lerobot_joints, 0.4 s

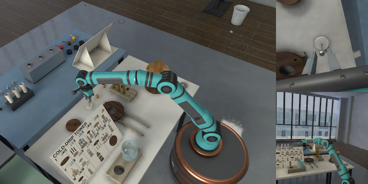R joints -26 36 65 0 79 123, 905 408 86, 0 0 -100, 99 -12 0, 28. Base. Camera 39 1045 1340, 37 -55 -75, -82 -58 2
{"j1.pos": -25.9, "j2.pos": 36.0, "j3.pos": 64.8, "j4.pos": -0.3, "j5.pos": 78.8, "j6.pos": 122.7, "grip.pos": 25, "forward.pos": 0.0, "left.pos": 0.0, "turn_left.pos": 0.0}

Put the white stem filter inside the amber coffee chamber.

{"j1.pos": -25.9, "j2.pos": 36.1, "j3.pos": 65.3, "j4.pos": -0.3, "j5.pos": 78.2, "j6.pos": 122.8, "grip.pos": 25, "forward.pos": 0.0, "left.pos": 0.0, "turn_left.pos": 0.0}
